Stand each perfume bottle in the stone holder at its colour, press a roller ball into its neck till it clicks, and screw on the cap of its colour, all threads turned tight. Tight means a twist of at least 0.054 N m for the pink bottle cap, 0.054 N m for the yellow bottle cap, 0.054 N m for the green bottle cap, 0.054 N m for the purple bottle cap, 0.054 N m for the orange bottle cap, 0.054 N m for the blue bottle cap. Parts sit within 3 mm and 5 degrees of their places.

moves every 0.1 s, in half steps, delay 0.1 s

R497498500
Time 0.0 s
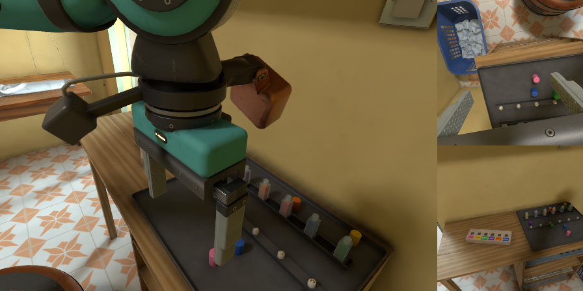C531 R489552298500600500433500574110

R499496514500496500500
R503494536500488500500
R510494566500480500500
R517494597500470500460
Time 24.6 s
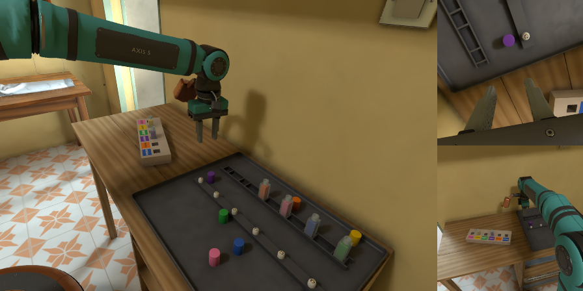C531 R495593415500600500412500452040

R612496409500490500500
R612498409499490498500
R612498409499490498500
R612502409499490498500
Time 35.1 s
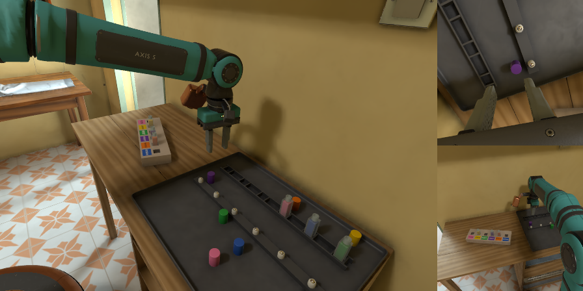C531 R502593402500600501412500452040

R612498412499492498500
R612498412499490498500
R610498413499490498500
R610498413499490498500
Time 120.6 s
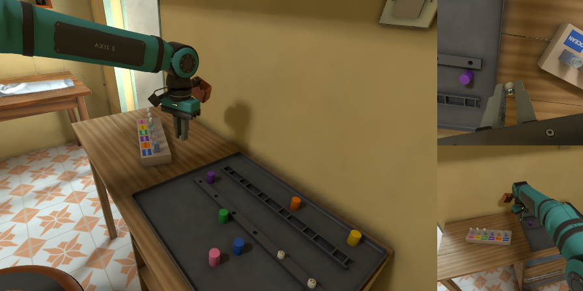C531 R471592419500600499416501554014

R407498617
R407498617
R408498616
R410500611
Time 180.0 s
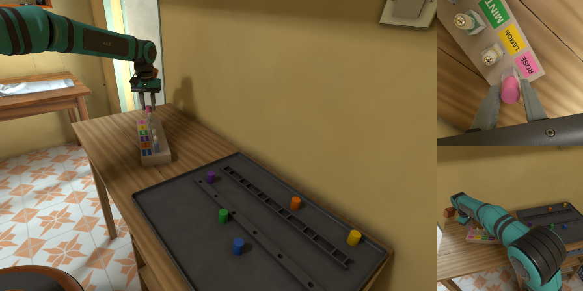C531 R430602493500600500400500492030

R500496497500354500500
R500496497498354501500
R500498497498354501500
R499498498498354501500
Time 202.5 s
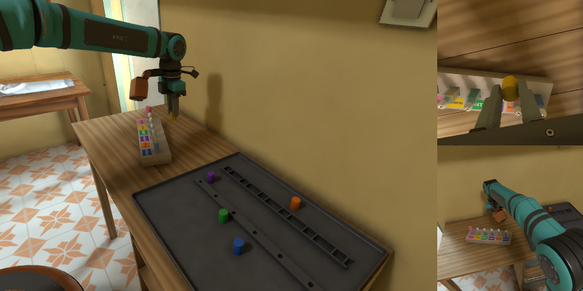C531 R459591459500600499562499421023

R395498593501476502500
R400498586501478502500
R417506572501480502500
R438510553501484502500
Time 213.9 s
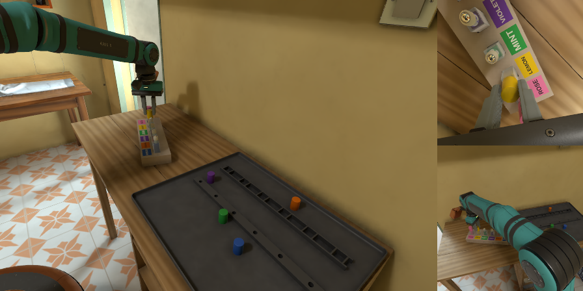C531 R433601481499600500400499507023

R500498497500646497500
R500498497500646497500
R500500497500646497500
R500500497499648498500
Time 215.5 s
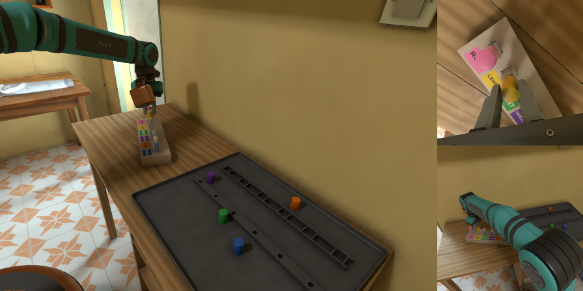C531 R433602481500600500600500492024

R500498497500528500500
hold
hold
hold
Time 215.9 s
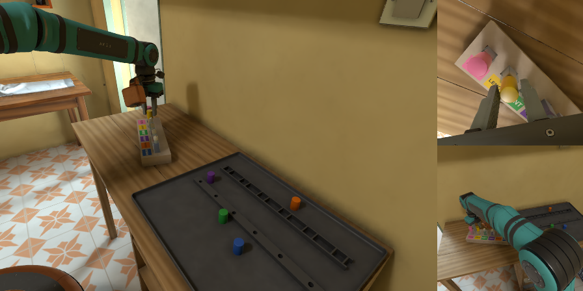C531 R434602481500600500597500475030

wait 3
R499498498500454500500
R499498498500408500500
R499498498500372500500
R500496497500358500500
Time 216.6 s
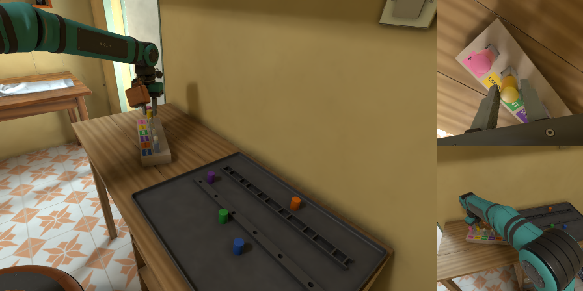C531 R433602481500600500600500493030

R500496497500356500500
R500496497500354500500
R500498497500354500500
R500498497502354499500
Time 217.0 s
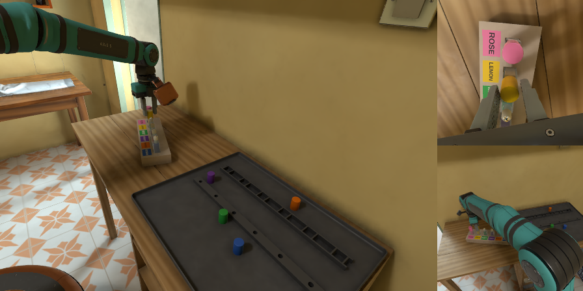C531 R434602481500600499575501566030

R500496497502354499500
R500496497503354500500
R499496498500354500500
R500498497500354500500
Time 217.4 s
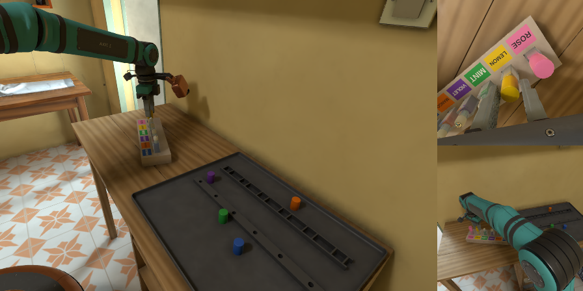C531 R434602481500600500503500600030

R499498498500354500500
R500496497501354502500
R500496497501354502500
R500496497501354502500
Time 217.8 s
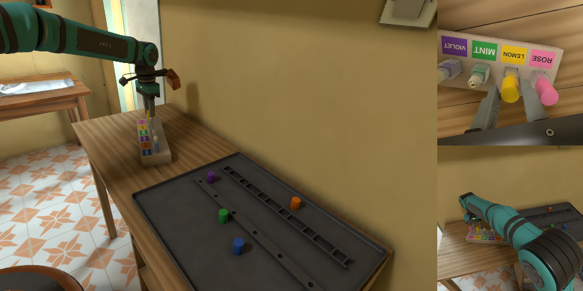C531 R433602481500600499429501571030

R500498497500354500500
R500498497500354500500
R500498497500354500500
R500496497501354502500
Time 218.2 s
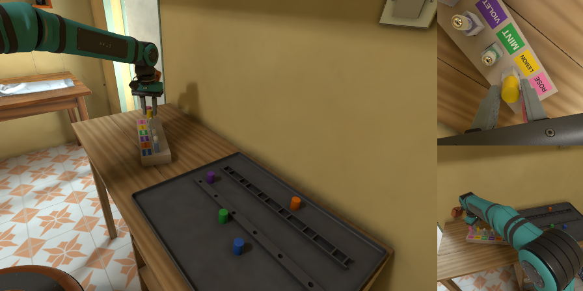C531 R434602481501600500400501497030

R500496497501354502500
R500496497498354501500
R499498498498354501500
R499498498500354500500
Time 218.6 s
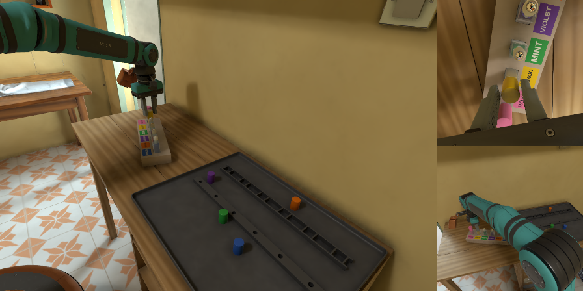C531 R434602481500600500434500425030

R499498498500354500500
R500496497500354500500
R500496497500358500500
R500498497498368501500
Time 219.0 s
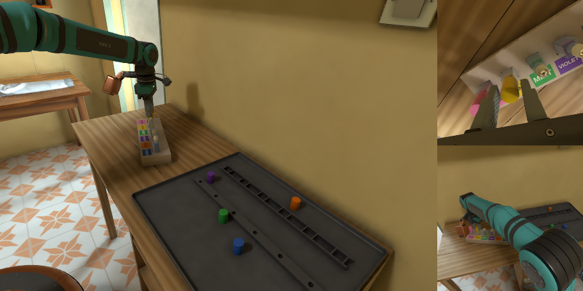C531 R433602481500600500509500400030

R500498497500390500500
R499498498500416500490
R499496498500448500500
R500496497499472498500
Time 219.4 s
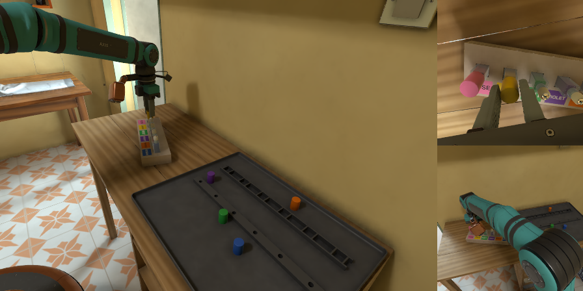C531 R434602481500600500568500427023

R500496497499490498495
hold
hold
R500498497500546500500
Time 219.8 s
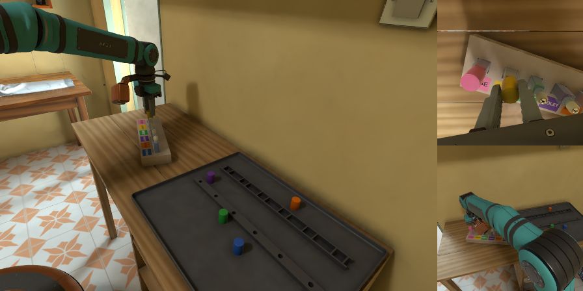C531 R433602481500600500576500435023

R500498497500590500500
R500498497500628500500
R500498497500640500500
R500498497502644499500
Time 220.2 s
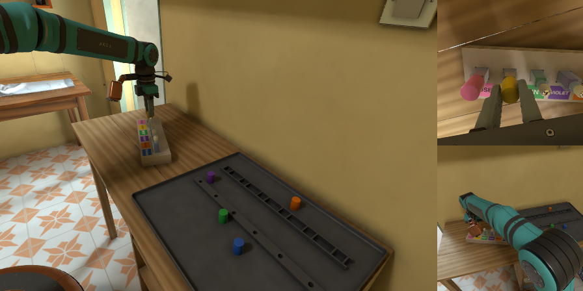C531 R433602481500600500547499412023

R500498497502646499500
R500498497502646499500
R500498497502646499500
R500498497502646499500
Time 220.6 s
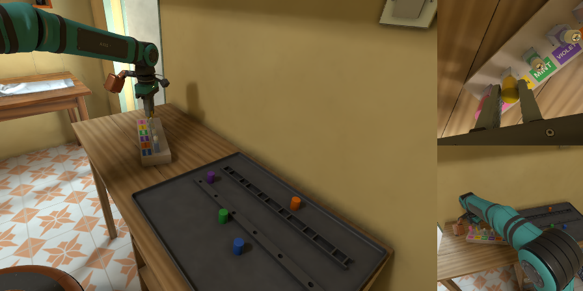C531 R433602481500600499469499405023

R500498497502646499500
R500498497502646499500
R502498499502646499500
R502498499502646499500
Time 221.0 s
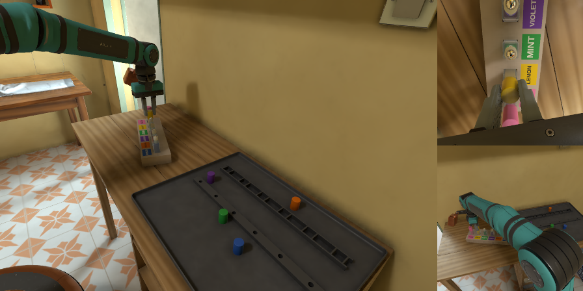C531 R433602481499600499410499457023

R502498499500646497500
R500498497500646497500
R500498497500646497500
R500498497500646497500
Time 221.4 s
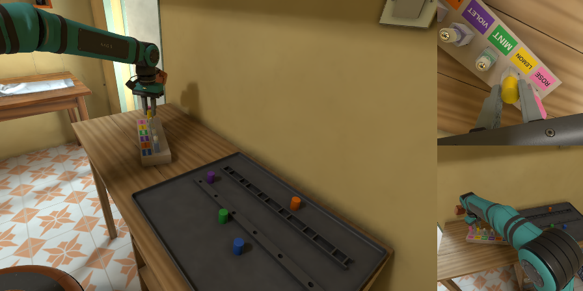C531 R433602481499600500407499537023

R500498497500646497500
R500498497499646498500
R500498497499646498500
R500498497499646498500
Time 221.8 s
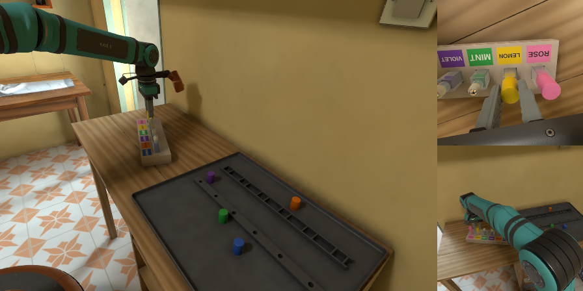C531 R433602481499600501463499593023

R500498497499646498500
R500498497499646498500
R500498497497646500500
R500498497498646501500
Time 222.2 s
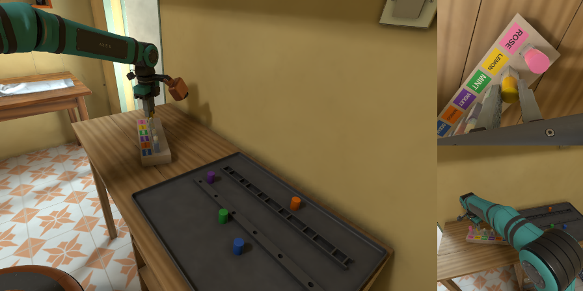C531 R433602481500600501542499591023

R500498497498646501500
R500498497500642500500
R500498497500634500500
R500498497500610500500
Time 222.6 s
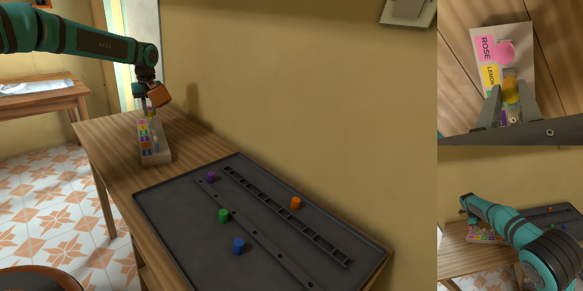C531 R433602481500600500595500532023

R500498497498584501510
R502498499498552501507
hold
R500498497500510500500
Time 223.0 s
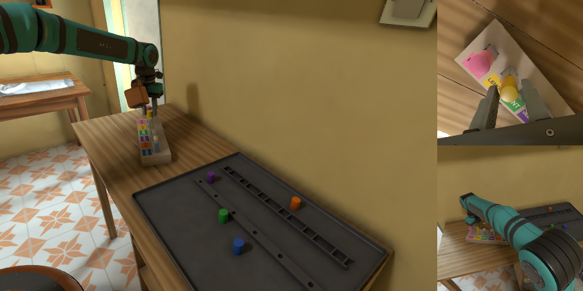C531 R434602481500600500598500479030

hold
hold
R499496498
hold
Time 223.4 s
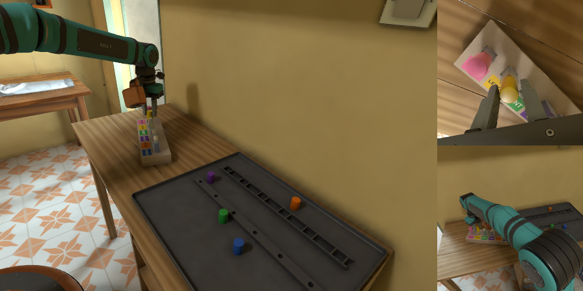C531 R434603481500600500597500475030

hold
hold
R500498497500492500500
R500498497500456500500
R500498497500412500500
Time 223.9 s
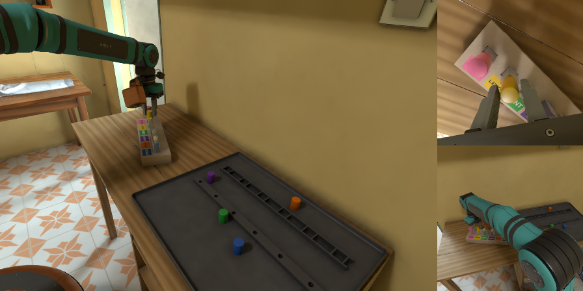C531 R433602481500600500597500476030

R500496497500378500500
R500496497500362500500
R500496497500358500500
R500498497500356500500
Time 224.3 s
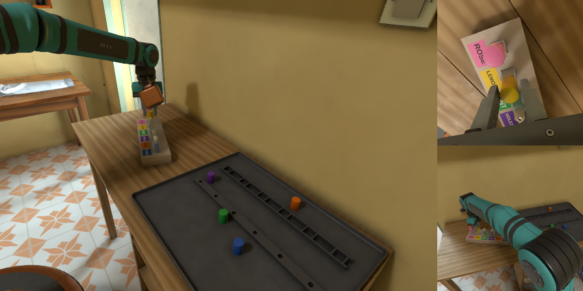C531 R434602481500600500595500531030

R499498498502356499500
R499496498502356499500
R497496497500356500500
R499496496500356500500
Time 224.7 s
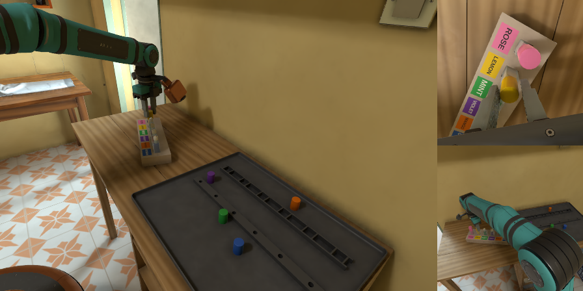C531 R434603481500600500544500590030

R500498497501356502500
R500498497501356502500
R500496497501356502500
R500496497500356500500
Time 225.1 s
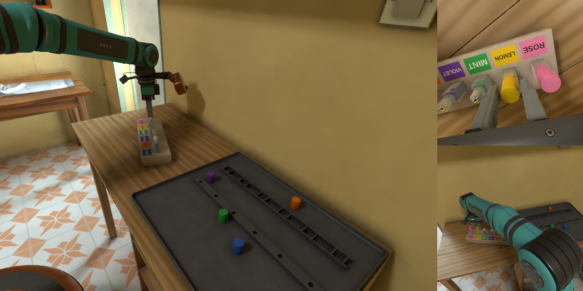C531 R433603481500600499466500594030

R500496497500356500500
R500498497501360502500
R500498497501368502500
R500498497501390502500
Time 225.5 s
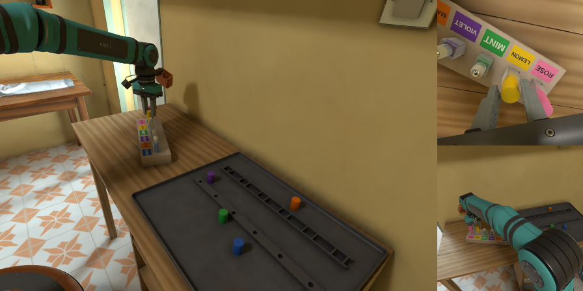C531 R433602481500600499409501541030

R500496497501418502490
R500496497500450500500
R500496497500474500500
R500496497500490500494
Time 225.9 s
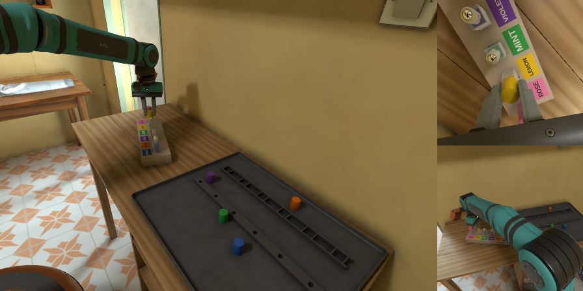C531 R433603481500600500401500489023

hold
hold
hold
R499498498500544500500
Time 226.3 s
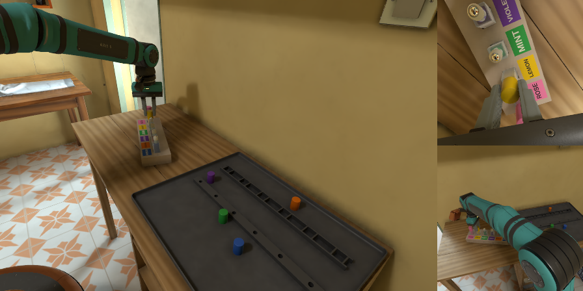C531 R434602481500600500401500485023

R499498498500590500500
R499498498500626500500
R500498497502640499500
R500498497500642497500
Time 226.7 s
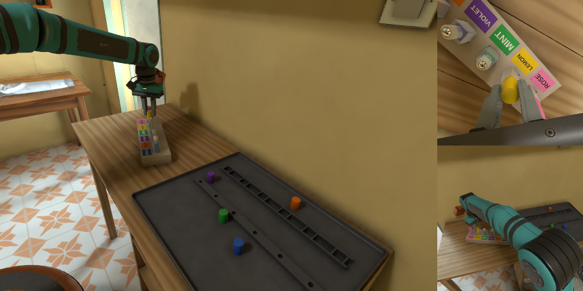C531 R433603481499600499405500531023

R500498497500644497500
R502498499500644497500
R502498499500644497500
R502498499499644498500
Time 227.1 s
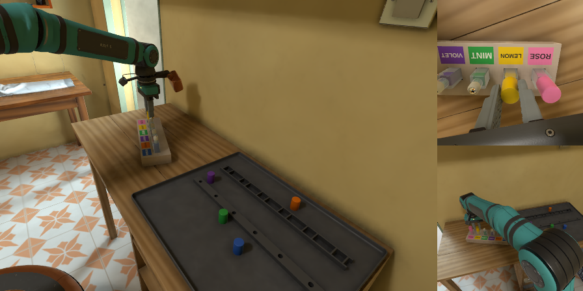C531 R433603481500600500457500590023

R500498497500644500500
R500498497500644500500
R500498497500644500500
R500498497499644498500
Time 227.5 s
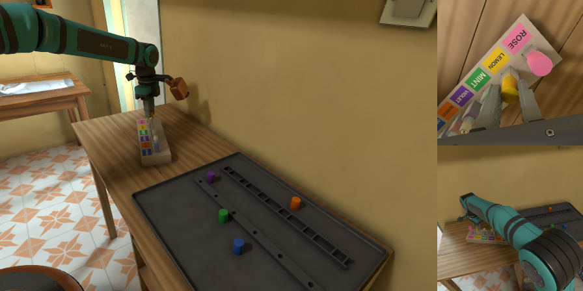C531 R433603481500600500535500594023

R500498497499644498500
R499498498500646500500
R500498500500642500500
R502498499500632500500
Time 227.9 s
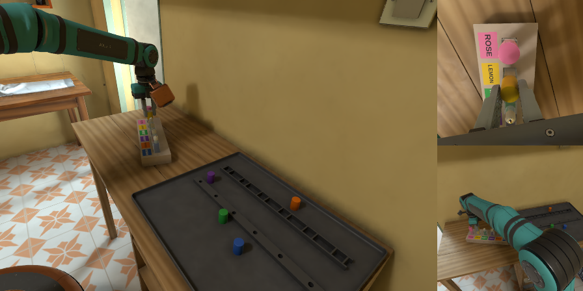C531 R433603481500600500591500541024

R502496499500610500500
R502496499500584500510
R502496499502554499500
hold
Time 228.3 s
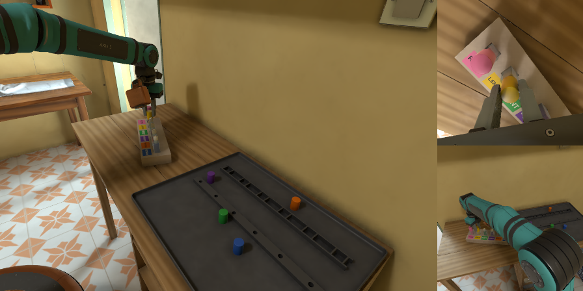C531 R433603481500600500599500483033

hold
hold
R500498497
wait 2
R500494497
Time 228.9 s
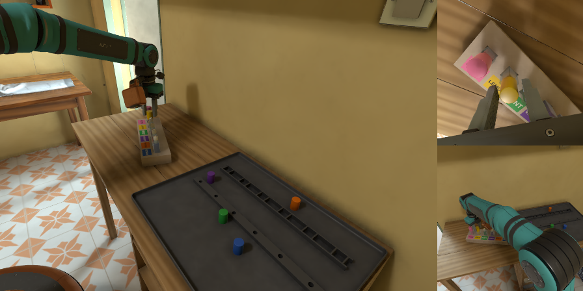C531 R434603481500600500597500475034

R500474497
R502450496500498500504
R506424485500486500500
R516414469500472500500
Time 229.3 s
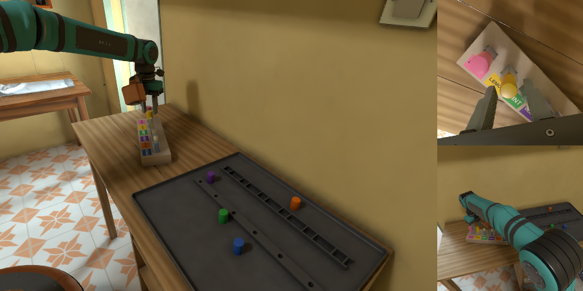C531 R434599481500600500597500476038

R535430438500452500500
R554458408500438500500
R566482385500428500500
R571494375500424500500
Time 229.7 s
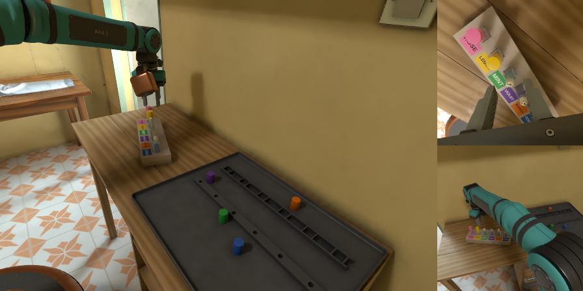C531 R440589471500600500600500502038

R574496373500422500500
R574498373500422500500
R574496373499422498500
R573498371499422498500
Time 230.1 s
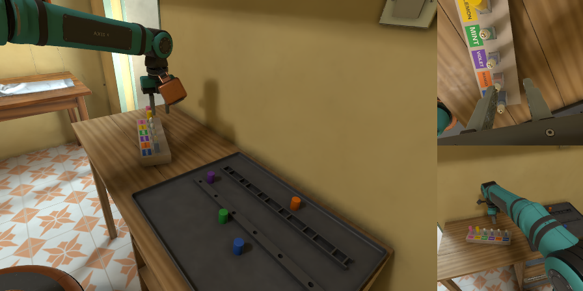C531 R452588451499600501590500544038

R573498371499420498500
R573498371499420498500
R574498373499422498500
R573498371499422498500
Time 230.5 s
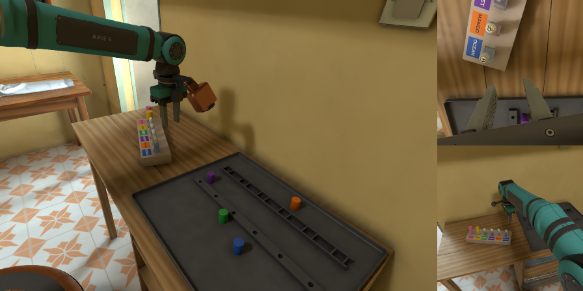C531 R464588432499600500563500578038

R574498373499422498500
R574500373500422500500
R574500373500422500500
R573502371500422500500
